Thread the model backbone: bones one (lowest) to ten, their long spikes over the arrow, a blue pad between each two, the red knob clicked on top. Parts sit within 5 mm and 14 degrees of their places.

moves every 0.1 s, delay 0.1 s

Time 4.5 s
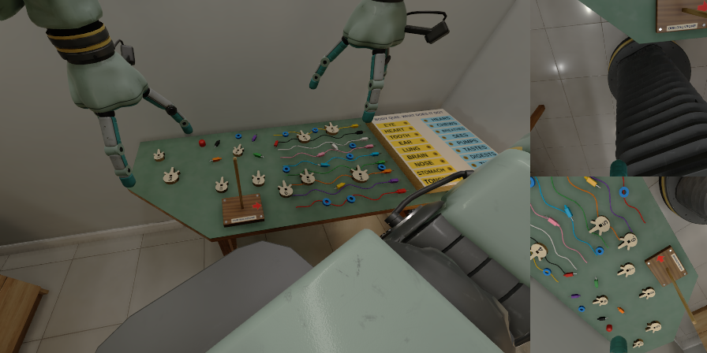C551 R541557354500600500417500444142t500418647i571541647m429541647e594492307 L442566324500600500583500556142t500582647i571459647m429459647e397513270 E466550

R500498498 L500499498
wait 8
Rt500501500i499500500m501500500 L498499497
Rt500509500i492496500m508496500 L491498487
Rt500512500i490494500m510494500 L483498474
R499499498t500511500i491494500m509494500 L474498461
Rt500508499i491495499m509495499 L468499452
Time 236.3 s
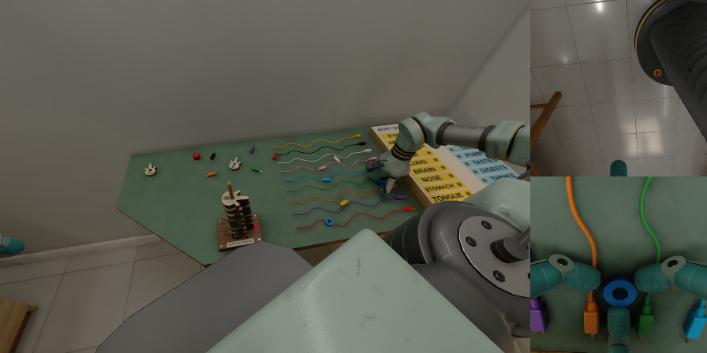C551 R597650366500600501526499596028t500477633i519511632m481511632e620558308 L401565266500600500583500556142t500582647i571459647m429459647e364519207 E466550

Rt500504500i496498500m504498500
Rt500504500i496498500m504498500
Rt500499500i499500500m501500500
Rt500501498i497498497m504498497
Rt500503497i494496495m506496495
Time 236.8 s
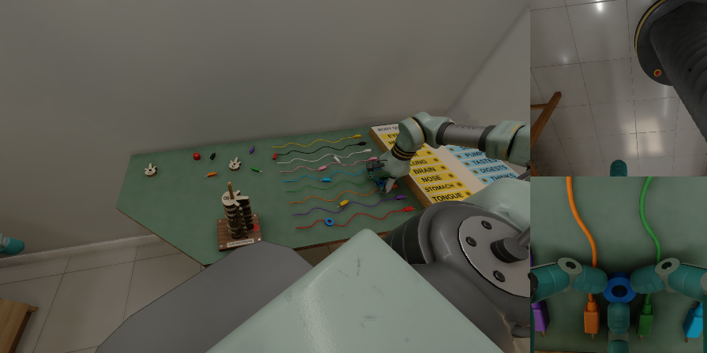C551 R597650366500600501526499596022t500481633i516509633m484509633e620558308 L401565266500600500583500556142t500582647i571459647m429459647e364519207 E466550

Rt500505497i493496495m507496495
Rt500504498
Ri494497497
hold
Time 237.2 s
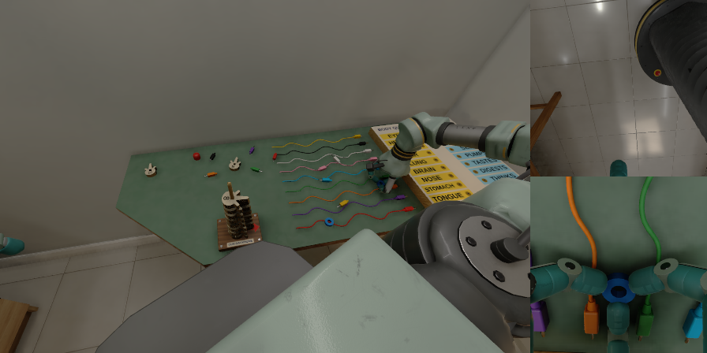C551 R597650366500600501526499596019t500482632i515508632m485508632e620558308 L401565266500600500583500556142t500582647i571459647m429459647e364519207 E466550

hold
hold
hold
hold
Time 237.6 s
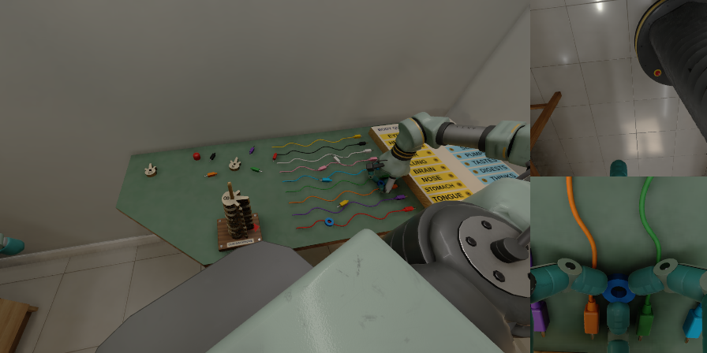C551 R597650366500600501526499596019t500482632i515508632m485508632e620558308 L401565266500600500583500556142t500582647i571459647m429459647e364519207 E466550

R499498498
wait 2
R500498499
hold
R500496499
R497485499t500502499i495498497m504498498
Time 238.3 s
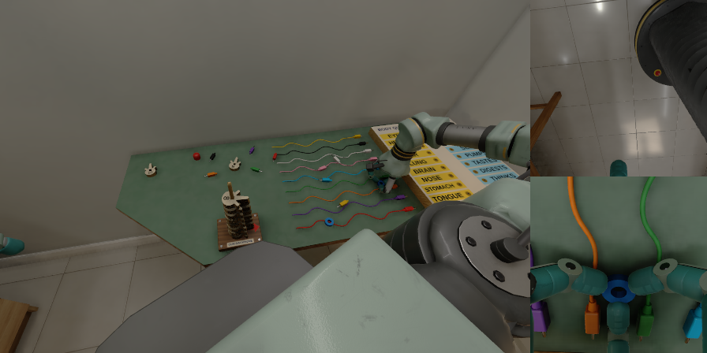C551 R597650366500600501526499596018t500482631i515508632m485508631e620558307 L401565266500600500583500556142t500582647i571459647m429459647e364519207 E466550

R493471498i496498497
R484457497i496498498m503498498
R475449495
R466447494i497498498
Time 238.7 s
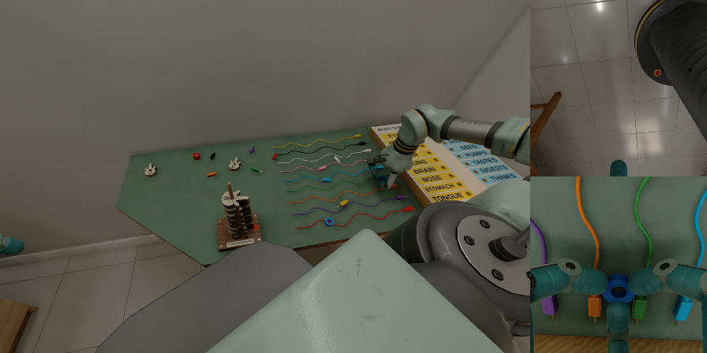C551 R593639365500600501526499596019t500482632i515508632m485508632e622556304 L401565266500600500583500556142t500582647i571459647m429459647e363519207 E466550

R460450493t500501499
R456454492
R453456491
R451459490
